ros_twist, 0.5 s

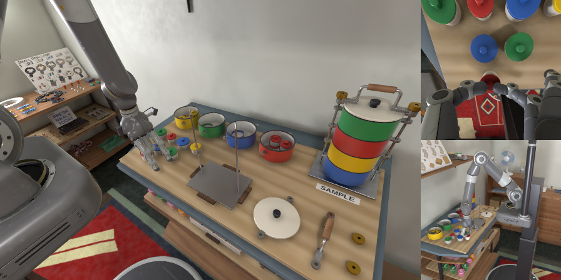R 400 195 83, -1 2 -100, -9 -100 -2, 9, tips 0 -19 157, 30 113 166, 0 14 159, -30 113 166. Base. Camera 115 -411 582, 58 52 -62, 60 -79 -11

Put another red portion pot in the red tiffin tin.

twist: {linear: {x: 0.206, y: -0.120, z: 0.090}, angular: {x: 0.10, y: 0.09, z: -0.55}}
gripper: {position: 0.000}
thumb: {thumb_x: 0.000, thumb_y: 0.000, thumb_z: 0.000}
index: {index_x: 0.000, index_y: -0.022, index_z: 0.011}
middle: {middle_x: 0.000, middle_y: 0.000, middle_z: 0.000}
ring: {ring_x: 0.000, ring_y: -0.019, ring_z: 0.011}
cmd_vel: {linear: {x: 0.000, y: 0.000}, angular: {z: 0.000}}
